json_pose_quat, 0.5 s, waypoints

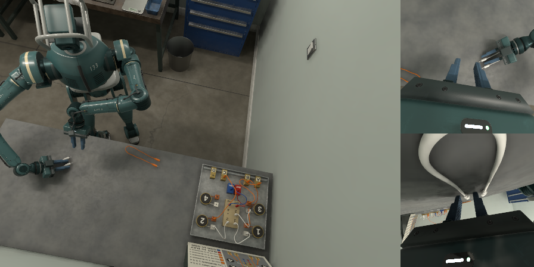R 430 -229 795, -11 81 -57, -99 -13 0, 27. L 423 -106 984, 49 -25 -84, -45 -89 0, 32. Base. Camera 990 211 2203, -36 23 -91, 29 95 12
{"right": {"position": [0.430, -0.229, 0.795], "rotation": [0.305, -0.667, 0.585, 0.347], "gripper": 0.027}, "left": {"position": [0.423, -0.106, 0.984], "rotation": [0.066, 0.932, -0.224, 0.276], "gripper": 0.032}, "base": [0.000, 0.000, 0.000]}

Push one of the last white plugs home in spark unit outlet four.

{"right": {"gripper": 0.000}}
